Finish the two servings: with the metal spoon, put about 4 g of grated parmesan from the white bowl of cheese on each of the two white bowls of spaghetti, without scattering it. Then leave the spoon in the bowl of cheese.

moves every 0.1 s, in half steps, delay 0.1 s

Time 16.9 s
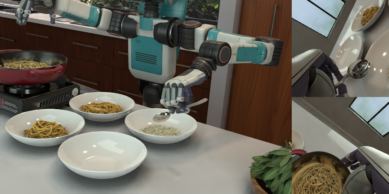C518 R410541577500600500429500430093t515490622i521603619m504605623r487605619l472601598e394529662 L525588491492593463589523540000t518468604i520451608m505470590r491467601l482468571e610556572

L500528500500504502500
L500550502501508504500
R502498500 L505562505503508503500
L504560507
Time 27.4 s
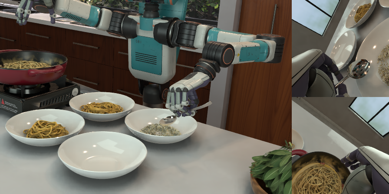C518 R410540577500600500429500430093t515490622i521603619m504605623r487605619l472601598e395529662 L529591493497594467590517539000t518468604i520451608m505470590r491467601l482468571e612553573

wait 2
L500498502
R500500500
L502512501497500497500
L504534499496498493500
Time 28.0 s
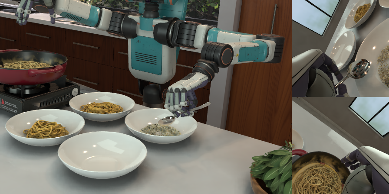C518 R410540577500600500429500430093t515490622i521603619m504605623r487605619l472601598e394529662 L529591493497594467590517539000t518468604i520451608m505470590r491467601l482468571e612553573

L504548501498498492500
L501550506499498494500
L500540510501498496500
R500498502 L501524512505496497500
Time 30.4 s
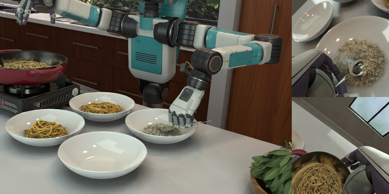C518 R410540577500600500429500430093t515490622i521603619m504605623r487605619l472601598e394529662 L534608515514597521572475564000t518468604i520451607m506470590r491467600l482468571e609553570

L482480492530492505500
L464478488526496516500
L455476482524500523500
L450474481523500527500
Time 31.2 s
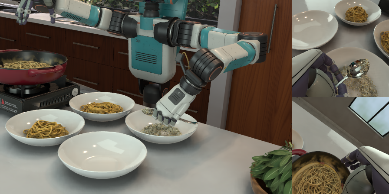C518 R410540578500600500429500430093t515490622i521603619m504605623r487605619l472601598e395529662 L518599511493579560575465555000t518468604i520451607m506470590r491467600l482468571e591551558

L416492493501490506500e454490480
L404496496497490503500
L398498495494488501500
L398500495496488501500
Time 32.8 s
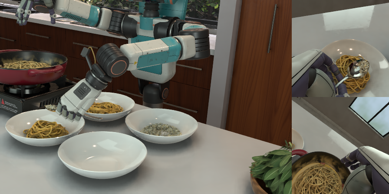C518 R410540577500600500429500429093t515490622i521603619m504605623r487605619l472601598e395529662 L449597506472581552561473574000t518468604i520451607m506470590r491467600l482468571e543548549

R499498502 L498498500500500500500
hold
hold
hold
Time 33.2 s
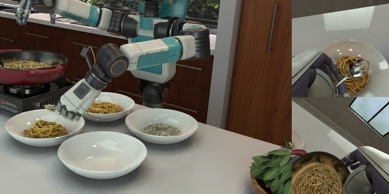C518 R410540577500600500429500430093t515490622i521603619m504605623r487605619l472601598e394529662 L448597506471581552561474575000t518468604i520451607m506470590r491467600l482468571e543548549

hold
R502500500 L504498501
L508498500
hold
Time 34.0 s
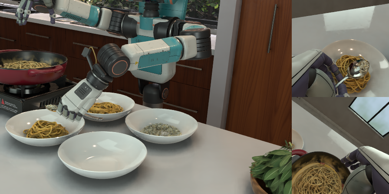C518 R410541577500600500429500430093t515490622i521603619m504605623r487605619l472601598e394529662 L449597506471581552561474575000t518468604i520451607m506470590r491467600l482468571e544548548

L494486499474510488500
L494482499467514483500e485462506
R500498502 L491482498460516481500e483456508
R500500498 L490484494454518478500e484456510
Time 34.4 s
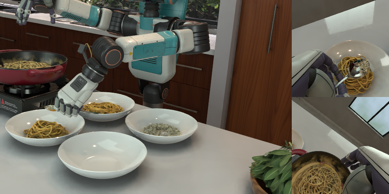C518 R410540578500600500429500430093t515490622i521603619m504605623r487605619l472601598e395529662 L448595505482591538564481574000t518468604i520451607m506470590r491467600l482468571e542543549

R502498500 L490480494451518477500e480452513
L489482498451518477500
L488482501449520477500
L488486503450520479500
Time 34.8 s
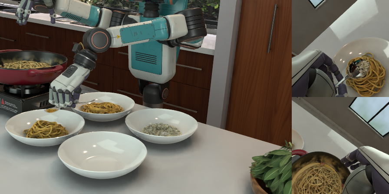C518 R410540577500600500429500430093t515490622i521603619m504605623r487605619l472601598e395529662 L447592503502600504572495569000t518468604i520451607m506470590r491467600l482468571e537533552

L489486507449518483500e494474510
R500498502 L488488511449518485500e495486505
L488490511449520485500e497494503
L490490509450520487500e501506498
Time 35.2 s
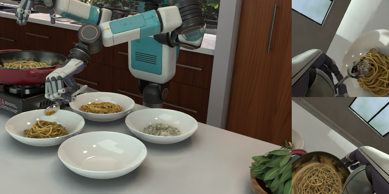C518 R410540577500600500429500430093t515490622i521603619m504605623r487605619l472601598e394529662 L444589502514593465582509557000t518468604i520451607m506470590r491467600l482468571e535527554

L490490509454516488500e500508498
L493492506461514491500
L495494503471510492500
L497496503483506496500
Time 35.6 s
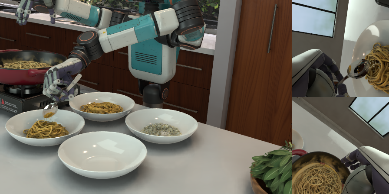C518 R410540577500600500429500430093t515490622i521603619m504605623r487605619l472601598e394529662 L442587503515574435589519541000t518468604i520451607m506470590r491467600l482468571e535528554

L499498502491504498500
L504498501
L529494501504500501500
L556490501512502506500
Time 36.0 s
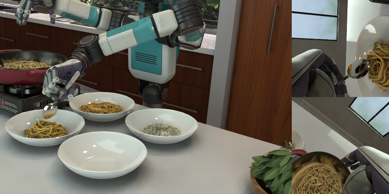C518 R410540577500600500429500429093t515490622i521603619m504605623r487605619l472601598e395529662 L442586503514568428591520536000t518468604i520451607m506470590r491467600l482468571e535528554

L588488500516504508500
L613486502523506509500e643512495
L628490505527506512500e654520507
L635496505528506514500e653520524
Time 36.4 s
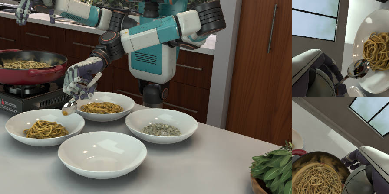C518 R410540577500600500429500430093t515490622i521603619m504605623r487605619l472601598e394529662 L460584503508577436591520536000t518468604i520451607m506470590r491467600l482468571e557529552

L635504505530506514500e652542534
L634506501529506512500e640554543
L629512490525504511500e616548549
L616514479521504510500e591546546
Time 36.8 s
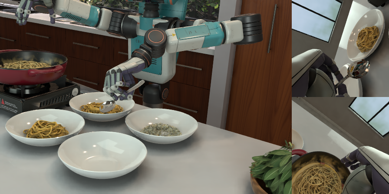C518 R410540577500600500429500430093t515490622i521603619m504605623r487605619l472601598e394529662 L488585505498589454591522536000t518468604i520451607m506470590r491467600l482468571e590537559

L605516465516504507500e569548539
L595518457511502504500
L576516464507500503500
L552508475504500501500
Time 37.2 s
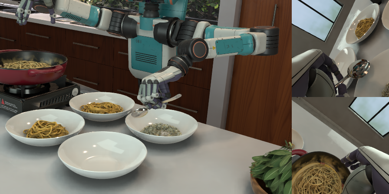C518 R410540577500600500429500430093t515490622i521603619m504605623r487605619l472601598e394529662 L511589498491593465590522537000t518468604i520451607m506470590r491467600l482468571e606547568

L526504488
hold
R500500500 L500498500500500500500
hold
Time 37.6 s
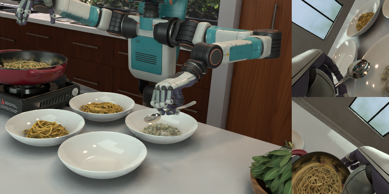C518 R410541577500600500429500430093t515490622i521603619m504605623r487605619l472601598e394529662 L518591495491594467590522537000t518468604i520451607m506470590r491467600l482468571e608549570

hold
R500500500 L500500500500500500500
R500500498 L502500500
R502498500 L502500501
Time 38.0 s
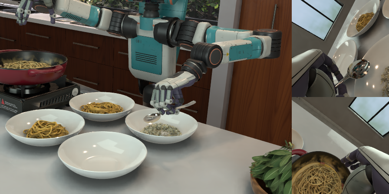C518 R410540578500600500429500430093t515490622i521603619m504605623r487605619l472601598e394529662 L518591495491594467590522537000t518468604i520451607m506470590r491467600l482468571e608549570

L500516502500502500500
L500536500500504502500
R499498502 L500550502
L499552506
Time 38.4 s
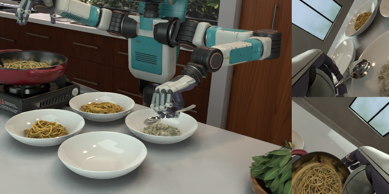C518 R410540577500600500429500430093t515490622i521603619m504605623r487605619l472601598e395529662 L518595495490594467591523536000t518468604i520451607m506470590r491467600l482468571e608549570

L500542510500500502500
R500500502 L503530514503500503500
L507524521509500510500
L511522528514498517500
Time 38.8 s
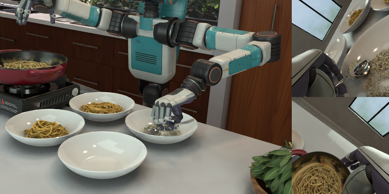C518 R410540577500600500429500430093t515490622i521603619m504605623r487605619l472601598e394529662 L518604497488594468590524536000t518468604i520451607m506470590r491467600l482468571e609551570

L513518544513500522500
L513516563509504522500
L509510557511500514500
L507506537517496502500
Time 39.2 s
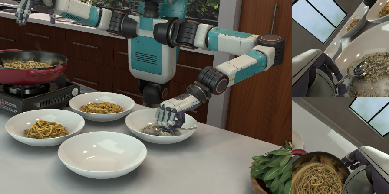C518 R410541577500600500429500430093t515490622i521603619m504605623r487605619l472601598e394529662 L520609506474594476586534538000t518468604i520451607m506470590r491467600l482468571e615556577

L501502520522492491500
L498502511527488483500
L499500506528488481500
L501500506528488481500
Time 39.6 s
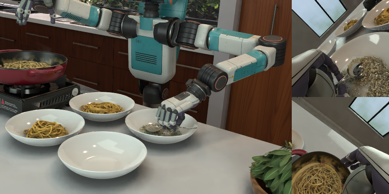C518 R410540577500600500429500430093t515490622i521603619m504605623r487605619l472601598e394529662 L521610513479597490585523548000t518468604i520451607m506470590r491467600l482468571e615556577

L501498506526488481500
L501498506526488481500
Re500502500 L499498506528488481500e469474472
L501498504528488479500
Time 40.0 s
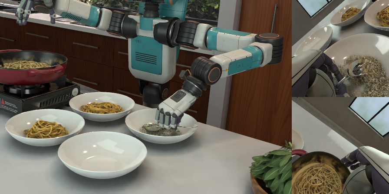C518 R410540577500600500429500430093t515490622i521603619m504605623r487605619l472601598e394529662 L522610515493599510582500558000t518468604i520451607m506470590r491467600l482468571e610553572

L502494501529488483500
L502494501532490486500
L502490500531490491500
L500486498532492497500
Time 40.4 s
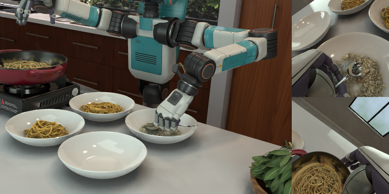C518 R410541577500600500429500430093t515490622i521603619m504605623r487605619l472601598e394529662 L523609516504595532575476562000t518468604i520451607m506470590r491467600l482468571e603548566

R500498502 L491474488530496507500
L480464476526498516500
L475460471523498521500
L473462473522498522500
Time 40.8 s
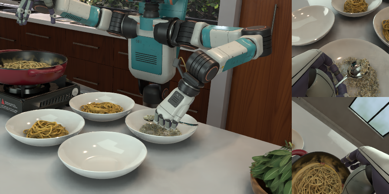C518 R410540577500600500429500430093t515490622i521603619m504605623r487605619l472601598e395529662 L521604514498585553574465558000t518468604i520451607m506470590r491467600l482468571e596546561

L456472479514496517500
L433484487507494511500
L414492493501492506500e450488481
L406496495497488503500e450486481
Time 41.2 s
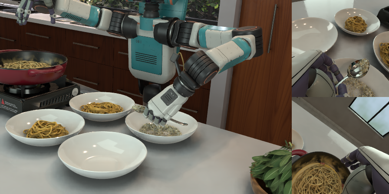C518 R410540577500600500429500430093t515490622i521603619m504605623r487605619l472601598e394529662 L510598509486577562576468556000t518468604i520451607m506470590r491467600l482468571e586546556

L403498496494488501500e444488480
L401500497496488501500e438490482
L400500495497488503500e434492483
L400498495495488503500
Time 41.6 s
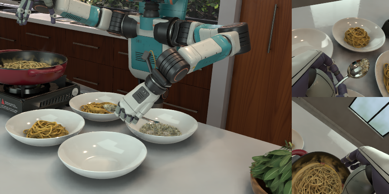C518 R410541577500600500429500430093t515490622i521603619m504605623r487605619l472601598e394529662 L488597508481578559572470563000t518468604i520451607m506470590r491467600l482468571e573543552

R500498502 L401498497494488501500
L401498497496488501500
L404498496496488501500
L413498496496488501500e427494497
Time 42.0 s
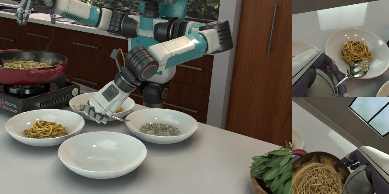C518 R410540577500600500429500430093t515490622i521603619m504605623r487605619l472601598e394529662 L466597507475580555567473570000t518468604i520451607m506470590r491467600l482468571e558542549

L432498498497490503500e440494500
L450498497497494503500
L473498498
hold
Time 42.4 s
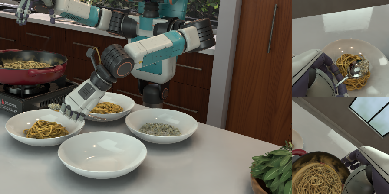C518 R410540577500600500429500430093t515490622i521603619m504605623r487605619l472601598e394529662 L450597506470580551562475574000t518468604i520451607m506470590r491467600l482468571e544542549

hold
hold
L500498500
L502500500
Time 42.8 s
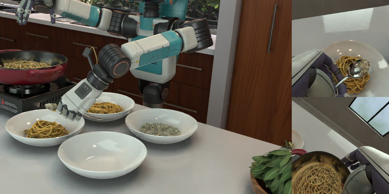C518 R410540578500600500429500430093t515490622i521603619m504605623r487605619l472601598e395529662 L449597506470581551562476575000t518468604i520451607m506470590r491467600l482468571e543542549

hold
hold
L500498500
hold
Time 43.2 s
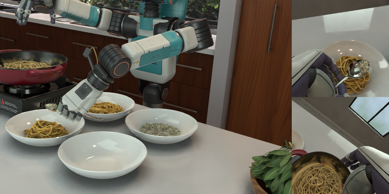C518 R410540577500600500429500430093t515490622i521603619m504605623r487605619l472601598e395529661 L449597506470581551562476575000t518468604i520451607m506470590r491467600l482468571e543542549

L499498502
L499496502496502499500
L498494500488506495500
L495492497482510492500
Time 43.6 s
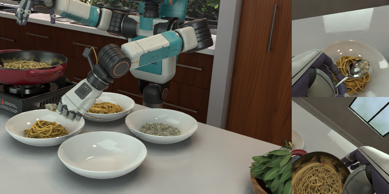C518 R410540577500600500429500430093t515490622i521603619m504605623r487605619l472601598e394529662 L449597506471581550562476575000t518468604i520451607m506470590r491467600l482468571e543541549

L493488496475514489500
L491486496466518485500
L489482496459522483500
L488482495457524481500e481460515
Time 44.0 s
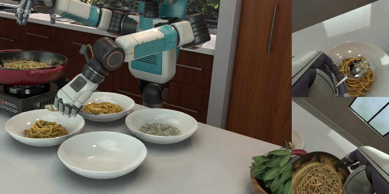C518 R410540577500600500429500430093t515490622i521603619m504605623r487605619l472601598e394529662 L448596504480590539567483572000t518468604i520451607m506470590r491467600l482468571e540537550

L488484495455526482500
L488484495455526482500e486474510
L489484496457524481500e493488506
L489486498456524486500e501488504
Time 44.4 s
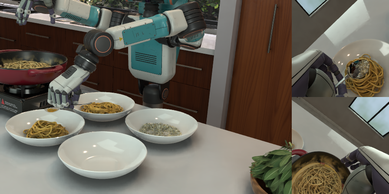C518 R410540577500600500429500430093t515490622i521603619m504605623r487605619l472601598e394529662 L446592502500600505580497560000t518468604i520451607m506470590r491467600l482468571e536530553

L491488504453524491500e513488501
L492488508452526495500e522496497
L492490508452526497500e521504495
L491490506452526497500e522502497
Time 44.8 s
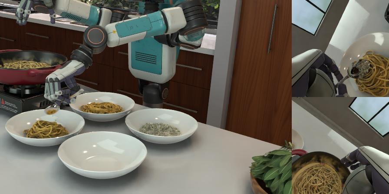C518 R410540577500600500429500430093t515490622i521603619m504605623r487605619l472601598e394529662 L444590501505595469590509543000t518468604i520451607m506470590r491467600l482468571e539528553

L491490506452524497500
R500498502 L493490506458522498500
L495494505465520498500
L495496503471516499500
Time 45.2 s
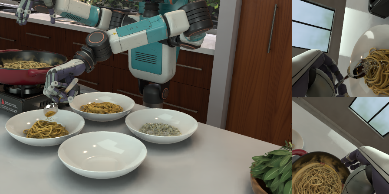C518 R410540577500600500429500430093t515490622i521603619m504605623r487605619l472601598e394529662 L442587501499579439596518521000t518468604i520451607m506470590r491467600l482468571e542529552

L497496503479510499500
L499496502490506500500
L500498502
L516498500502500501500
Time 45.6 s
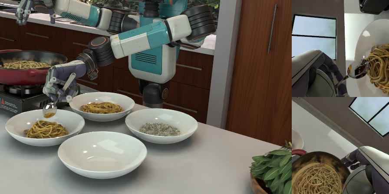C518 R410540577500600500429500430093t515490622i521603619m504605623r487605619l472601598e394529662 L440586502493568427598520510000t518468604i520451607m506470590r491467600l482468571e544532551

L541494501507498504500
L574488501514498509500e577490502
L603484502521496511500
L620490505527496512500
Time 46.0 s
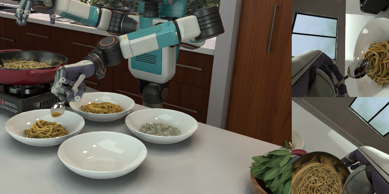C518 R410541577500600500429500430093t515490622i521603619m504605623r487605619l472601598e394529662 L446586502492571430597522511000t518468604i520451607m506470590r491467600l482468571e554531551

R498500500 L623498506530496514500e631522523
L627504507532496515500e632544531
L629508509533496517500e629550542
L626510503530496515500e616552549
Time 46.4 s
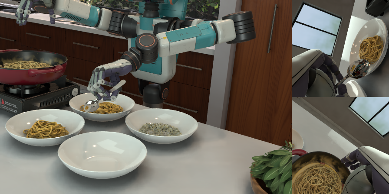C518 R410541577500600500429500430093t515490622i521603619m504605623r487605619l472601598e394529662 L476585503485584448593529520000t518468604i520451607m506470590r491467600l482468571e582535556

L621514492526496512500
L614518479521496510500
L601520468516496508500
L580518467514498505500
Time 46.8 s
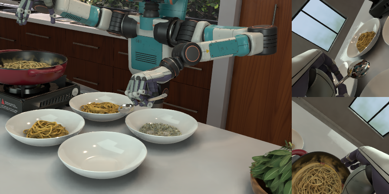C518 R410540577500600500429500430093t515490622i521603619m504605623r487605619l472601598e394529662 L499588503478590462590534528000t518468604i520451607m506470590r491467600l482468571e604546567

L560514474509500502500
L535508483504500501500
L515502494
hold
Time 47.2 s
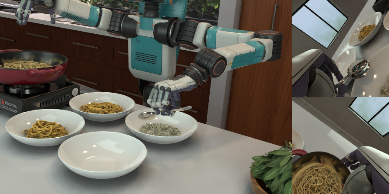C518 R410540577500600500429500430093t515490622i521603619m504605623r487605619l472601598e394529662 L515592497475592470588535532000t518468604i520451607m506470590r491467600l482468571e610550571

hold
hold
hold
hold
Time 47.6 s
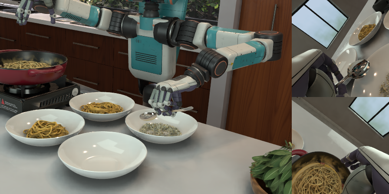C518 R410540577500600500429500430093t515490622i521603619m504605623r487605619l472601598e394529661 L515592497475592470588535533000t518468604i520451607m506470590r491467600l482468571e610550571

L499498502
R500498502
L498500499
R500500498 L500500500
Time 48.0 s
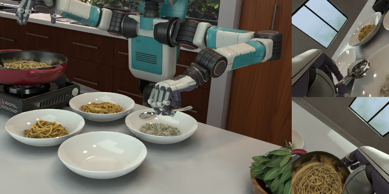C518 R410540578500600500429500430093t515490622i521603619m504605623r487605619l472601598e395529662 L515592497475592470588535532000t518468604i520451607m506470590r491467600l482468571e609550571

hold
L500504500
L500522500
L499542502500502502500
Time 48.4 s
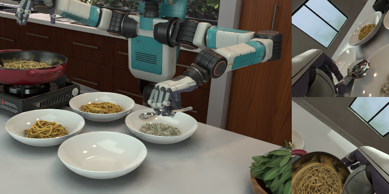C518 R410540577500600500429500430093t515490622i521603619m504605623r487605619l472601598e395529662 L515592497475592470588535533000t518468604i520451607m506470590r491467600l482468571e609550571

L499552506
L502552508
L503540512503500503500
L505528521506500507500
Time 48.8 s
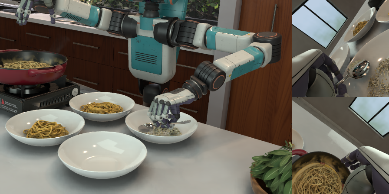C518 R410541577500600500429500430093t515490622i521603619m504605623r487605619l472601598e394529662 L515603497474592470588535532000t518468604i520451607m506470590r491467600l482468571e609552570

L508522541511498512500
L509518555517496512500
L509512553521494503500
L505504540525492494500
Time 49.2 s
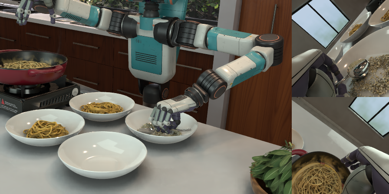C518 R410541577500600500429500430093t515490622i521603619m504605623r487605619l472601598e394529662 L516608504468592476585538535000t518468604i520451607m506470590r491467600l482468571e613555574

L501500522527490485500
L500498510528490481500
L499498506528490479500
L499498506530488479500
